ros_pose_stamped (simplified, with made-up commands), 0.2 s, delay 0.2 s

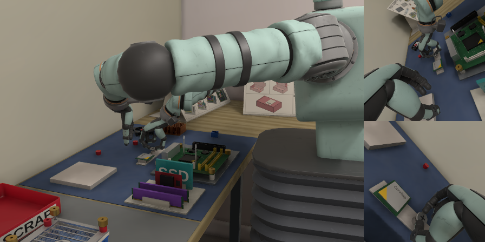R 514 -120 19, 1 0 -100, 100 -9 1, 7, tips 15 24 91, 15 52 92, 5 36 56. L 497 100 130, 0 0 -100, -35 94 0, 28, tips 13 -19 105, 20 -60 106, 6 -59 105. Base. Camera 82 979 449, 28 -92 -27, -96 -29 0
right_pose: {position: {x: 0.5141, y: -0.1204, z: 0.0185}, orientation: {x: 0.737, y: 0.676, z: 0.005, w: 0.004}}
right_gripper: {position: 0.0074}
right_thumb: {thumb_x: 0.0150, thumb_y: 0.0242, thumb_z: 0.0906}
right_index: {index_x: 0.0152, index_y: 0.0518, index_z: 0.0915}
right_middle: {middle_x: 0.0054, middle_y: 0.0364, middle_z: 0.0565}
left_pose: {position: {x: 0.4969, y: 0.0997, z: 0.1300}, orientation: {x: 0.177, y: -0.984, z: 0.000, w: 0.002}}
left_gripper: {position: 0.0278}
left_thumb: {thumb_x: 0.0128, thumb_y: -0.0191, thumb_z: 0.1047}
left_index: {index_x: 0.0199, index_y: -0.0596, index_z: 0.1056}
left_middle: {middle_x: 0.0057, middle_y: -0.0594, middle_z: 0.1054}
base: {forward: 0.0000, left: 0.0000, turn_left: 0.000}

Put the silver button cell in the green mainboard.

right_pose: {position: {x: 0.4943, y: -0.1205, z: 0.0793}, orientation: {x: 0.637, y: 0.771, z: 0.006, w: 0.004}}
right_gripper: {position: 0.0000}
right_thumb: {thumb_x: 0.0152, thumb_y: 0.0272, thumb_z: 0.0891}
right_index: {index_x: 0.0159, index_y: 0.0477, index_z: 0.0896}
right_middle: {middle_x: 0.0054, middle_y: 0.0364, middle_z: 0.0567}
left_pose: {position: {x: 0.4969, y: 0.0998, z: 0.1301}, orientation: {x: 0.177, y: -0.984, z: 0.000, w: 0.002}}
left_gripper: {position: 0.0280}
left_thumb: {thumb_x: 0.0131, thumb_y: -0.0184, thumb_z: 0.1050}
left_index: {index_x: 0.0196, index_y: -0.0600, index_z: 0.1059}
left_middle: {middle_x: 0.0056, middle_y: -0.0595, middle_z: 0.1053}
base: {forward: 0.0001, left: 0.0001, turn_left: 0.000}
